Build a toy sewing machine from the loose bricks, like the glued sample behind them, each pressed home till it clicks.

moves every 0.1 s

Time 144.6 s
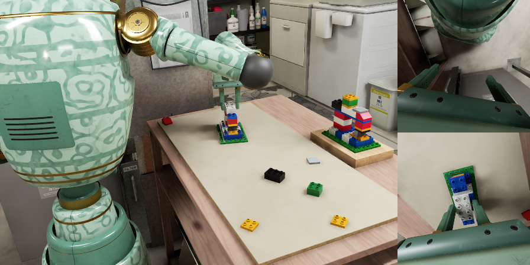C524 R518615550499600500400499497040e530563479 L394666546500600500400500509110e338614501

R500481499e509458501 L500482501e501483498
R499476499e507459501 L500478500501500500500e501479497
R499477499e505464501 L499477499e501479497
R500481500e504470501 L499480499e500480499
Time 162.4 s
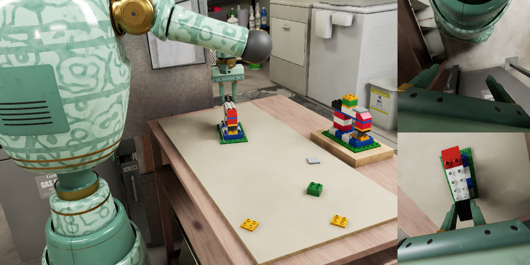C524 R518614563501600498400501497030e532551493 L394654546500600500400500509110e338602500

R498501498
R498501497500499500500
R499501497
R501501499
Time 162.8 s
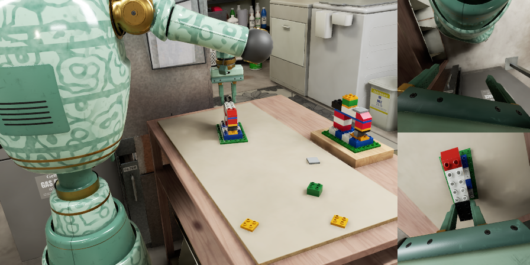C524 R517614562501600499400501496030e532550493 L394654546500600500400500509110e338602500

R500500500
R499501500500500500500
R500504500
R501508499
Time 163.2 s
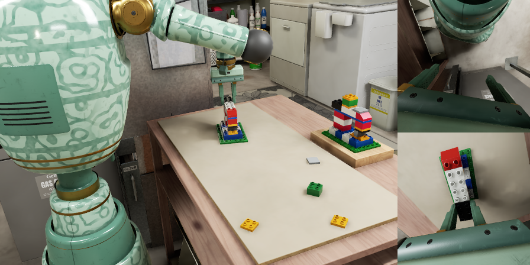C524 R517615562501600499400501496030e532550493 L394654546500600500400500509110e338602500

R501510499
R500512499
hold
hold
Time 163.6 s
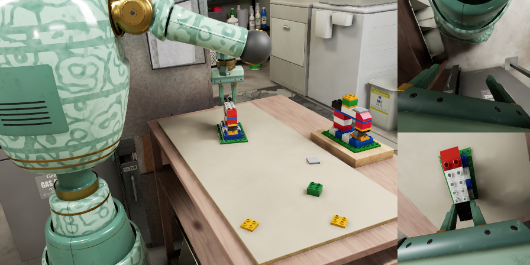C524 R517615562501600499400501496030e532551492 L394654546500600500400500509110e338602500

hold
R500508499e497508499
R500504499
R500502499
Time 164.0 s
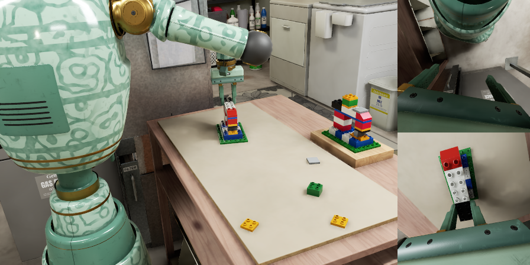C524 R517615562501600499400501496030e532551492 L394654546500600500400500509110e338602500

R500501500499500500510
hold
hold
hold
R500499499
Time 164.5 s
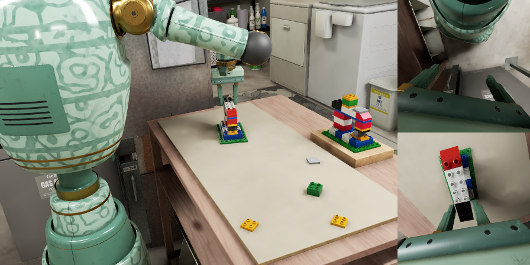C524 R517616562501600498400501496040e531552493 L394654546500600500400500509110e338602500

hold
hold
hold
R499490500
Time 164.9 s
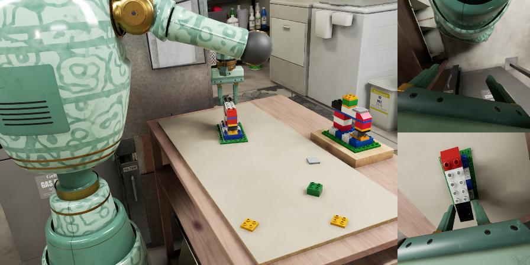C524 R517615562500600498400500496040e532551492 L394654546500600500400500509110e338602500

R500478500
R501466498500501500500e509471499
R502462495e509465496
R507475489e503485486
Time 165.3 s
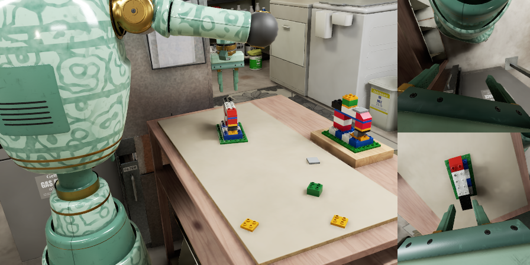C524 R519601561501600499400501497040e535540492 L394654546500600500400500509110e338602500

R513492481e494516476
R517501476500500500503e489528471
R522507471
R526513465500501500500
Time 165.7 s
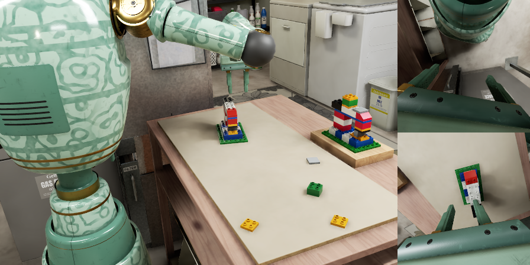C524 R527602550500600499400500497043e531549480 L394654546500600500400500509110e338602500

R528517460
R529518459
R529518459
R529518460499501499500
